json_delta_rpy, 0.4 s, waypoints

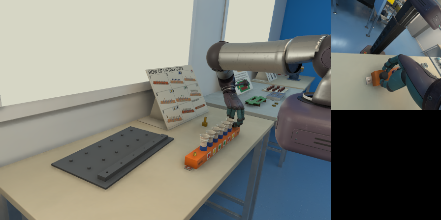R 379 -385 58, 0 0 -100, -75 66 0, 28, tips 14 26 124, 24 69 125, 7 70 125, -10 40 61, -22 40 55. Base. Camera 96 671 418, 51 -81 -29, -84 -55 6

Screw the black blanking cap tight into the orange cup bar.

{"arm": {"position": {"x": 1.9, "y": 2.9, "z": -0.6}, "rotation": {"roll": 0.0, "pitch": -0.3, "yaw": 50.6}, "grip": 0.34, "thumb": {"thumb_x": 1.0, "thumb_y": -3.6, "thumb_z": 0.1}, "index": {"index_x": 0.0, "index_y": 1.6, "index_z": 0.0}, "middle": {"middle_x": 0.0, "middle_y": -0.2, "middle_z": 0.0}, "ring": {"ring_x": 0.0, "ring_y": -0.1, "ring_z": 2.9}, "little": {"little_x": 0.8, "little_y": -0.7, "little_z": 2.9}}, "base": {"forward": 0.0, "left": -0.1, "turn_left": 0.0}}
